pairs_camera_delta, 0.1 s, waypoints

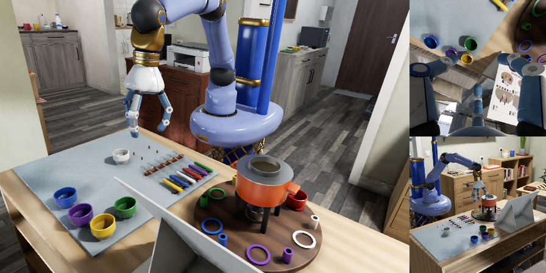R -155 -26 648, -13 93 34, 78 31 -54, 75, tips 0 -45 147, 39 23 147, -39 23 147. Base. Camera 531, 6 -90 -44

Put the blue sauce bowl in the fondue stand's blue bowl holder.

position x=-80 y=-1 z=-4 rotation rx=+2.2 ry=-0.8 rz=-1.5 grip=+1 thumb thumb_x=+0 thumb_y=+0 thumb_z=+1 index index_x=+0 index_y=+0 index_z=+0 middle middle_x=+0 middle_y=+0 middle_z=+0 | base forward=+0 left=-1 turn_left=+0.0
